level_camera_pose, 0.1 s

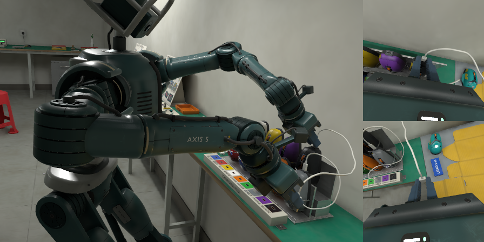R 259 333 605, 64 72 25, 36 1 -93, 15. L 413 303 904, 66 71 24, 35 -1 -94, 15. Base. Camera 1307, 2 28 96, 100 -7 0
R565583401564572525536501407015 L603576476566571524535499406015 B500500500

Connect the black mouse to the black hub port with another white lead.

R565583401564572525536501407000 L603576476566571524535499406027
